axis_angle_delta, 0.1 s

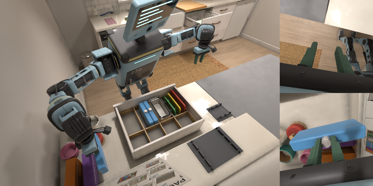R 516 -499 214, 0 0 -100, 100 -10 0, 20. L 300 389 196, 0 0 -100, -14 -99 0, 41. Base. Camera 825 -419 802, -60 32 -73, 52 85 -6

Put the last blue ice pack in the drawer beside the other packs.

right position: -1.9 4.8 1.5; rotation: 0.00 0.00 -1.00 0.5; gripper: 0.0
left position: 0.0 0.0 0.0
base: 0.0 0.0 0.0
